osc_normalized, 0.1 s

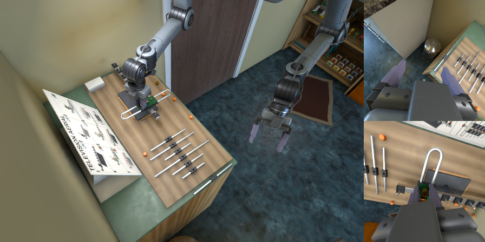R 424 -236 141, 0 0 -100, 3 -100 0, 25. L 372 297 207, 63 11 -76, 17 -98 0, 94. Base. Camera 881 197 967, -48 -24 -84, -50 87 4

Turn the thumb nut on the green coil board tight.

[-0.002, 0.004, 0.000, -0.001, 0.000, 0.146, 1.00, 0.000, 0.000, 0.000, 0.000, 0.000, 0.000, -1.00, 0.000, 0.000, 0.000]
